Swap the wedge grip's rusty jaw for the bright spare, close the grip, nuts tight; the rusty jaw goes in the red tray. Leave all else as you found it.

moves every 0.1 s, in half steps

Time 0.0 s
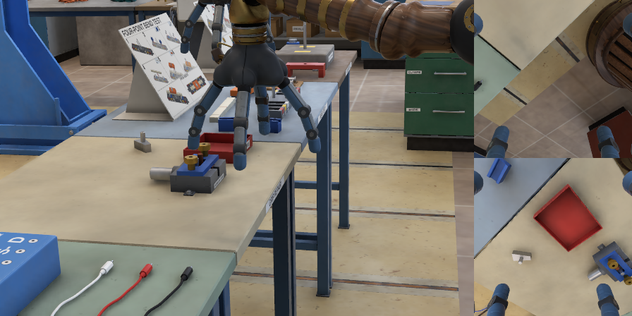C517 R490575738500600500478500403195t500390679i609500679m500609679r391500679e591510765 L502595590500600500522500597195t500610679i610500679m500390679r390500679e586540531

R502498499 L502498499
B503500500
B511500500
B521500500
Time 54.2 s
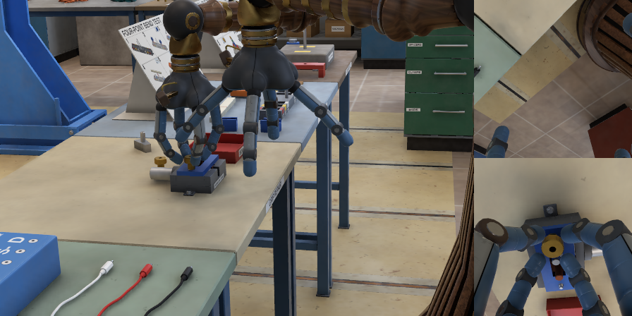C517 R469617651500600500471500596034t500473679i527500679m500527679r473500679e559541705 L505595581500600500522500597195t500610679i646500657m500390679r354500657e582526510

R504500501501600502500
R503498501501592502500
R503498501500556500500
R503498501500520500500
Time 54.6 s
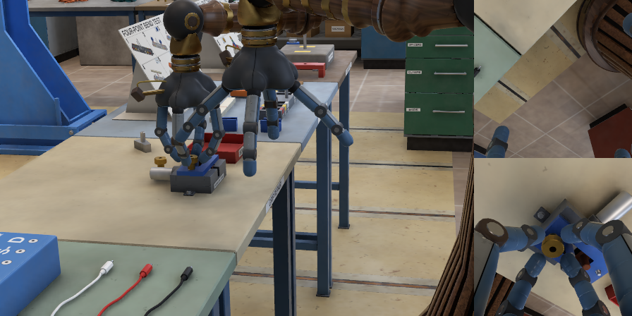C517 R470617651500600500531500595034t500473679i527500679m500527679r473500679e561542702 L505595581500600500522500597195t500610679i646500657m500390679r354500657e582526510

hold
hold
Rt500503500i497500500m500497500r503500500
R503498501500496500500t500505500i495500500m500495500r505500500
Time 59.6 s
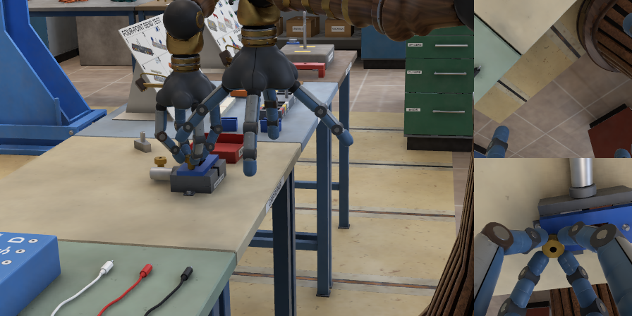C517 R470617651500600500594500533024t500478679i522499680m501522679r478500679e519502731 L505595581500600500522500597195t500610679i646500657m500390679r354500657e582526510

R503498501500586500500t500497499i502500499m499502499r497500499
R503498501500598500500t500496500i505501500m500504500r496500500
R503500501500600500500i504501500
R503500503500600500500e527534493
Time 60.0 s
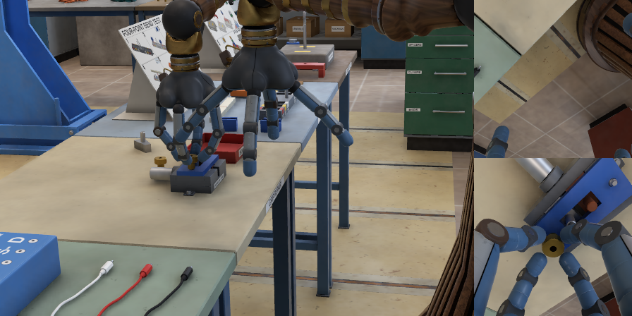C517 R470617651501600500593499464032t500474679i526500679m500526679r474500679e526511731 L505595581500600500522500597195t500610679i646500657m500390679r354500657e582526510

R503500503501600502500m500501500
R503500501501600502500
R502500499500600500500
R503498501500600500500e530534481
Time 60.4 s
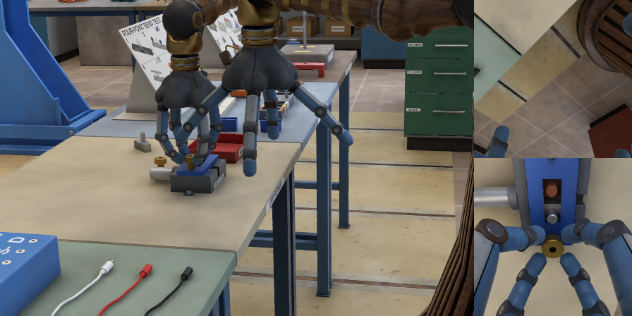C517 R470617651501600499542499409033t500473679i527500679m500526679r474500679e533519729 L505595581500600500522500597195t500610679i646500657m500390679r354500657e582526510

R503498501502600499500i499500500
R501500502503600501500
R503500501501600502500
R503498501501602502500e532532476
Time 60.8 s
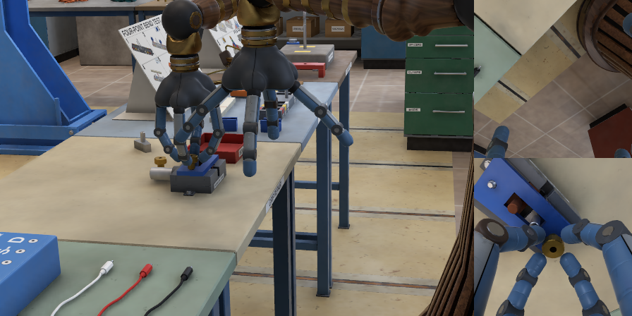C517 R470617651501600500467500406033t500473679i527500679m500526679r474500679e541527724 L505595581500600500522500597195t500610679i646500657m500390679r354500657e582526510

R503498501501602502500
R503500501501600502500
R503500501500600500500e528522469
R503498501500600500500
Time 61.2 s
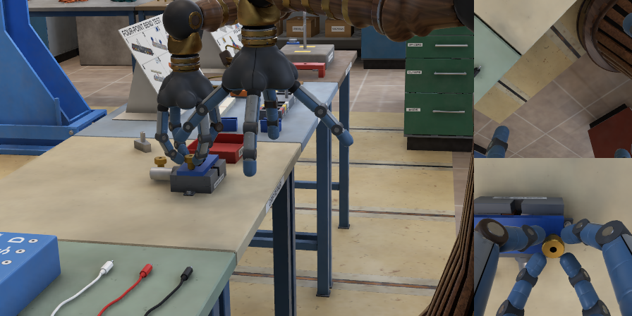C517 R470617651501600499410500456033t500473679i526500679m500526679r474500679e548534718 L505595581500600500522500597195t500610679i646500657m500390679r354500657e582526510

R503498501501600502500
R504500499501600502500e522518471
R504500501500600500500
R503498501500600500500
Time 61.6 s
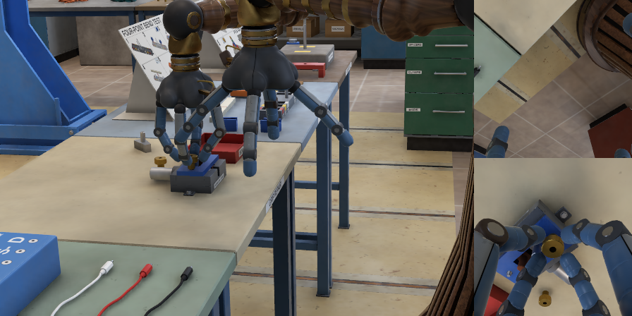C517 R470617651500600499405501531033t500473679i526500679m500526679r474500679e554538712 L505595581500600500522500597195t500610679i646500657m500390679r354500657e582526510

R503498501501600502500
R503498501503600501500e512510479
R503498501503600501500
R501498502501600502500
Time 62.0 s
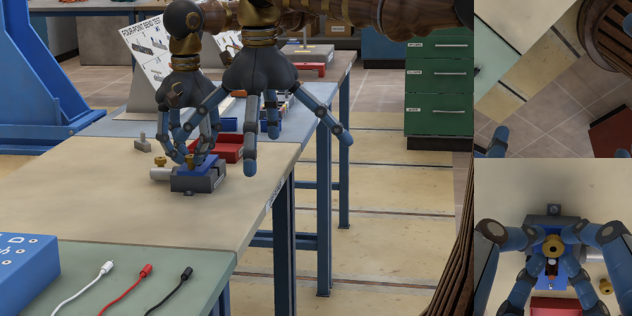C517 R470617651500600500453500589033t500473679i526500679m500526679r474500679e558540707 L505595581500600500522500597195t500610679i646500657m500390679r354500657e582526510

R502500499499600503500
R503500501500600500500e507502483
R503498501500592500500
R503498501501556502500
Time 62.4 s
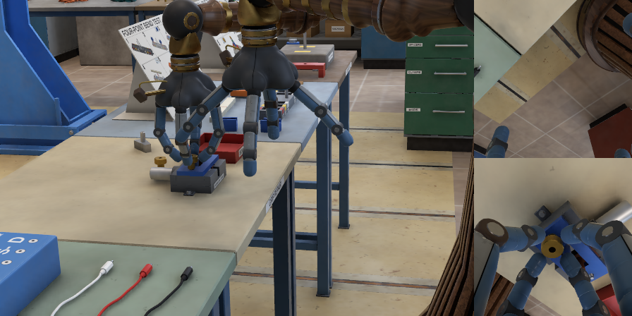C517 R469617651500600500526500597033t500473679i526500679m500526679r474500679e560542702 L505595581500600500522500597195t500610679i646500657m500390679r354500657e582526510

R504500501501518502500
R503498501500502500500
R503498501500500500500
hold
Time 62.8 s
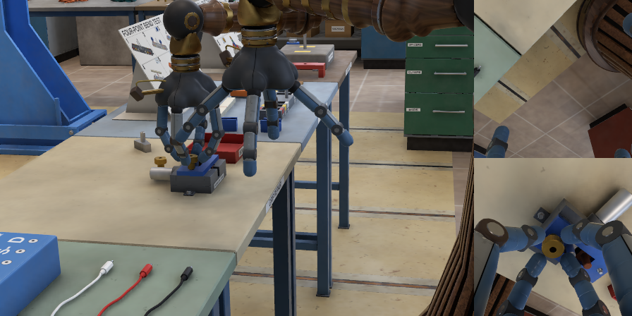C517 R470617651500600500534500594033t500473679i526500679m500526679r474500679e561542702 L505595581500600500522500597195t500610679i646500657m500390679r354500657e582526510

R503498501t500503500i497500500m500498500r503500500
R503498501500498500500t500505500i495500500m500496500r505500500
R503498501500496500500t500505500i495500500m500496500r505500500
R503498501500494500500t500505500i494500500m500495500r505500500
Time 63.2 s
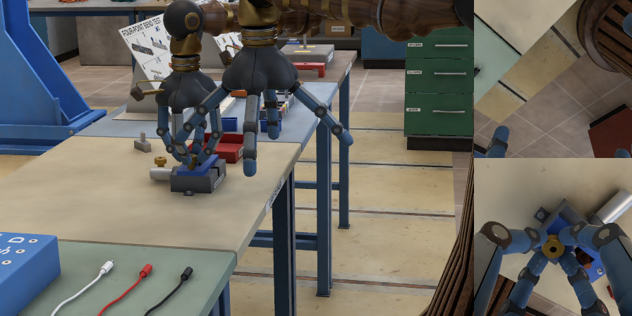C517 R470617651500600500533500594026t500478679i523500679m500523679r478500679e561542702 L505595581500600500522500597195t500610679i646500657m500390679r354500657e582526510

R503498501500490500500t500501500i497500500m500495500r505500500
R503498501500474500500t500499499i499500499m500498500r501500499
R503500501500452500500t500505497i492499496m500494497r507500496
R501500502500428500500t500510495i486499492m500489493r513500492e487494517
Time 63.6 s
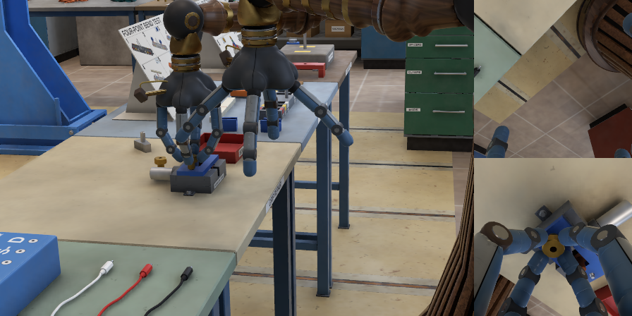C517 R470617651500600501512499599023t500478679i522501680m500521679r479500679e560542702 L505595581500600500522500597195t500610679i646500657m500390679r354500657e582526510

R501498502500410500500t500513494i481499490m500484491r517500491
R501498502498400501500
R503496501498398501500t500511495i483499491e483488525
R503496501500400500500
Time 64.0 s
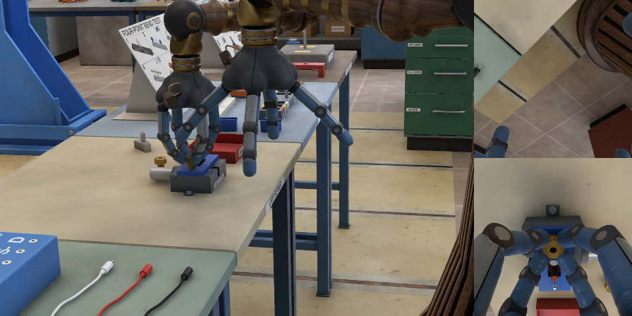C517 R470617651500600500451500587021t500480678i520501679m500521678r480500679e558540707 L505595581500600500522500597195t500610679i646500657m500390679r354500657e582526510

R501498502500400500500
R501498502499398498500
R501496502499396498500e470482529
R501496502500394500500
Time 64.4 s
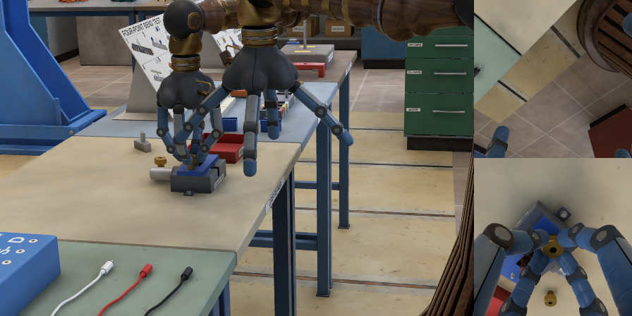C517 R470617651500600500404500528021t500480679i520501679m500521678r480500679e553537713 L506595581500600500522500597195t500610679i646500657m500390679r354500657e582526510

R503496501500394500500e469478532
R503496501500394500500
R503498501497394499500
R503498501497394499500e460466531
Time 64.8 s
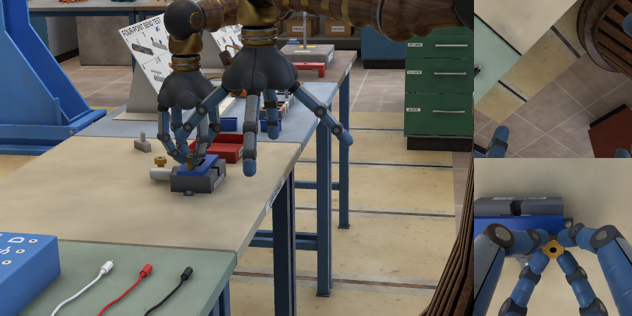C517 R470617651500600500419500441021t500480679i520500679m500521678r480500679e548533720 L505595581500600500522500597195t500610679i646500657m500390679r354500657e582526510

R503496501500394500500
R503496501500394500500
R503498501499394498500
R503498501499394498500e457460521
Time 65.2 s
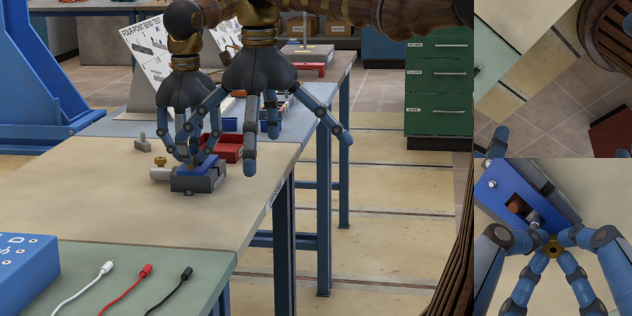C517 R470617651500600500487500401021t500480679i520500679m500521678r480500679e539525726 L505595581500600500522500597195t500610679i646500657m500390679r354500657e582526510

R503496501500394500500
R503496501500396500500
R503496501499396498500
R503496501499394498500e459454510
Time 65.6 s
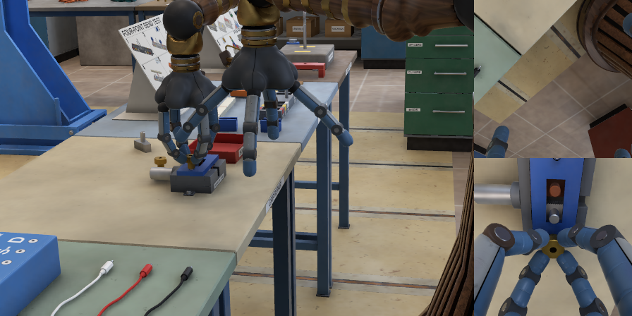C517 R470617651500600501563501422021t500480679i520500679m500521678r480500679e531517730 L505595581500600500522500597195t500610679i646500657m500390679r354500657e582526510

R503498501497394499500
R503498501497394499500
R503496501500394500500
R503496501500396500500e464456500
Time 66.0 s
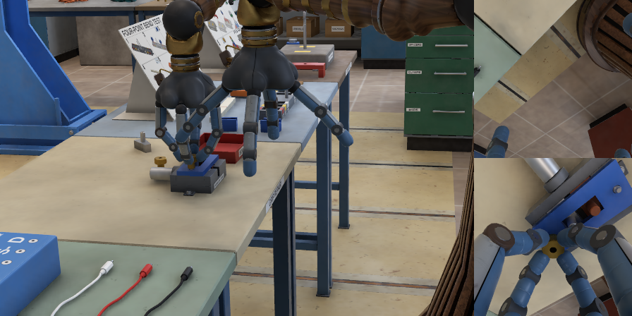C517 R470617651500600500598500482021t500480679i520500679m500521678r480500679e523508731 L505595581500600500522500597195t500610679i646500657m500390679r354500657e582526510

R503498501500398500500
R503498501500426500500
R503496501499468498500
hold
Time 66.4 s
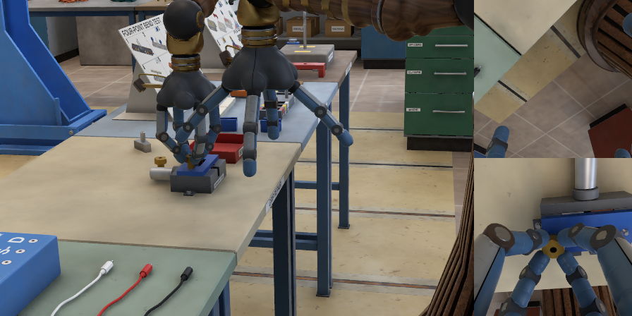C517 R470617651500600501590500543021t500480679i521500679m500521678r480500679e518502731 L505595581500600500522500597195t500610679i646500657m500390679r354500657e582526510

hold
R503498503500502500500t500508496i488499494m501489494r511500494
R503500503500506500500t500502499i496500499m500497499r503500499
R503500503500514500500t500499500i501500500m500501500r499500500
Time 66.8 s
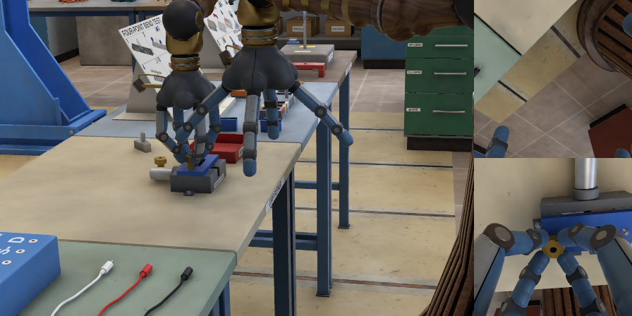C517 R470617651500600500591500542022t500480679i521500679m501521678r480501679e519502731 L505595581500600500522500597195t500610679i646500657m500390679r354500657e582526510

R503500503500528500500t500499500i501500500m500501500r499500500
R503500501500558500500t500498500i502501500m500502500r498500500
R501500502501586502500i502501500m500503500r498500500e520530497
R503500501501600502500t500496500i504500500m499504500r495499500
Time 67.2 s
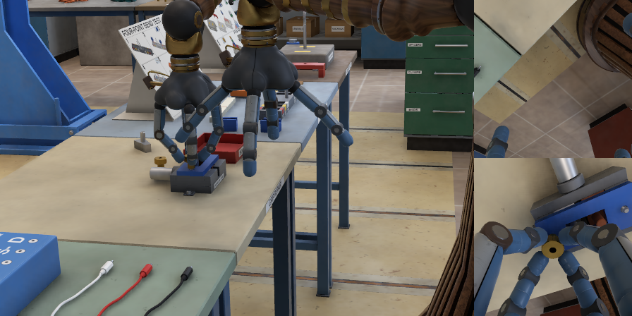C517 R470617651501600500599499511026t500477679i523500680m501523679r477501679e522506731 L505595581500600500522500597195t500610679i646500657m500390679r354500657e582526510

R503498501500602500500i504500499
R503498501500600500500
R503500501501600502500e530534488
R504500501501600502500
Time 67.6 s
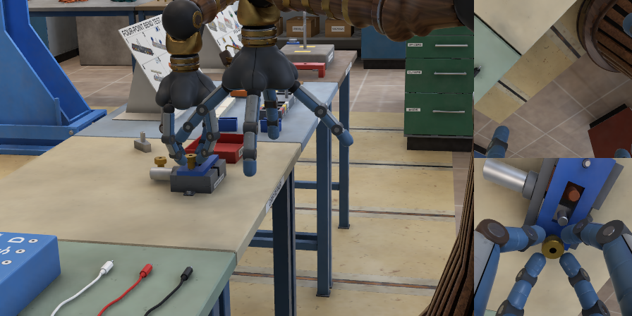C517 R470617651501600500573500431033t500474679i527500679m500526679r473500679e529515730 L505595581500600500522500597195t500610679i646500657m500390679r354500657e582526510

R503500501500600500500
R503500501500600500500
R503498501501600502500e530534481
R503498501501600502500
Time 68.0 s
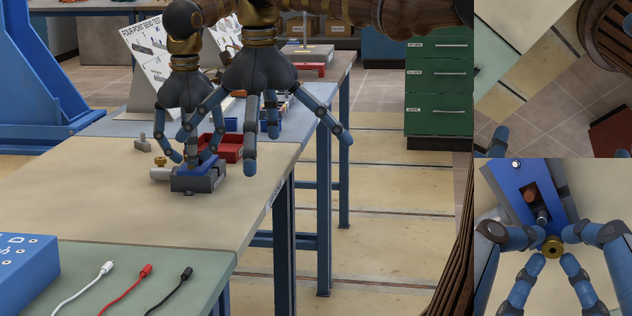C517 R470617651501600499504499400033t500474679i527500679m500526679r473500679e537523727 L505595581500600500522500597195t500610679i646500657m500390679r354500657e582526510

R503500501500600500500
R503500501500600500500
R503500501503600501500e528528471
R503498501503600501500
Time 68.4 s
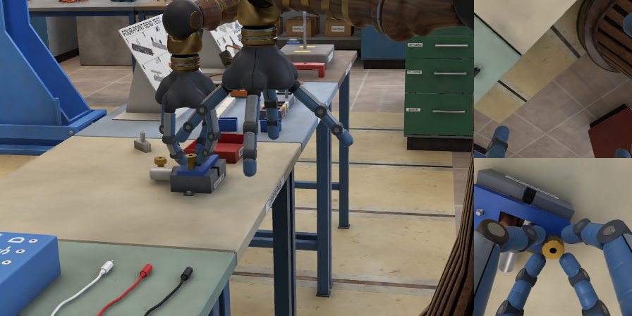C517 R470617651501600499441500419033t500474679i527500679m500526679r473500679e545531722 L505595581500600500522500597195t500610679i646500657m500390679r354500657e582526510

R503498501500600500500
R502498499500600500500e526520470
R503500501501600502500
R503500501501600502500
